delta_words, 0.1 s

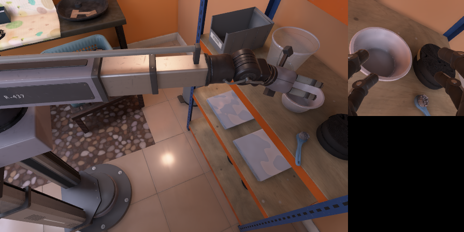R 401 459 417, 89 44 13, 36 -49 -79, 88, tips 19 -55 147, 18 49 147, -18 48 147, -18 -48 147. Camera 601, 0 83 55, 100 0 0

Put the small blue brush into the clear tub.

R left 5 down 6 near 13 tipnear 13 ccw 7 tipright 1 close 18t500509500i500488491m500487489r500513489
